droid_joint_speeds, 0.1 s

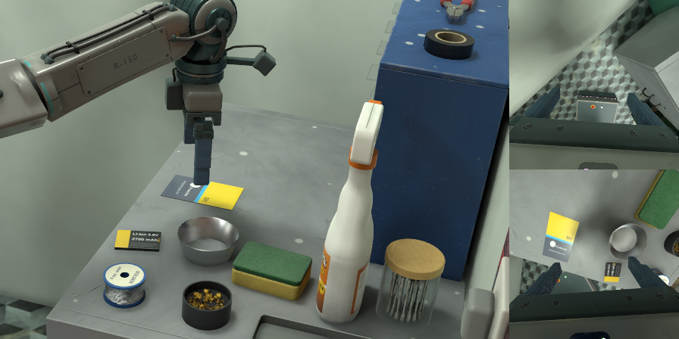R joints 10 41 98 42 -105 25, 497 -489 914, 1 0 -100, -34 -94 0, 110. L joints 45 -16 66 -12 -111 7, 704 78 983, 0 0 -100, 0 -100 0, 110. Torso joints 845. Camera -6 -1418 1484, 48 73 -48, 86 -50 8

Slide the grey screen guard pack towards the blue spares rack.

[0.02, -0.03, 0.00, -0.03, -0.02, 0.00, 0.00, 0.00, 0.00, 0.00, 0.00, 0.00, 0.00, 0.00, 0.000]
